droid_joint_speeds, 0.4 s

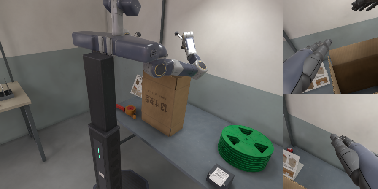R joints 25 82 -55 71 60 -76 48, 665 -74 610, 2 41 -91, 100 -5 0, 30, tips 55 104 74, 27 144 97, 4 153 102, -18 145 97, -39 121 88. L joints 42 61 -42 115 58 -97 48, 488 140 607, 4 -43 -90, -100 5 -6, 30, tips 57 -103 74, 27 -144 97, 4 -153 102, -18 -145 97, -40 -123 85. Torso joints 780. Base. Camera -656 -675 996, 71 53 -46, 61 -80 2

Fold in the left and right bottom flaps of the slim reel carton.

[-0.07, 0.02, -0.02, -0.08, -0.02, 0.02, 0.01, 0.69, 0.000, 0.000, 0.000, 0.000, 0.000, 0.000, 0.000, 0.000, 0.000, 0.000, 0.000, 0.000, 0.000, 0.000, 0.000, 0.05, -0.04, 0.01, -0.05, 0.02, 0.03, -0.09, 0.70, -0.002, 0.001, 0.000, 0.000, 0.000, 0.000, 0.000, 0.000, 0.000, 0.000, 0.000, 0.000, 0.000, 0.000, 0.000, 0.000, -0.002, -0.001, -0.001]
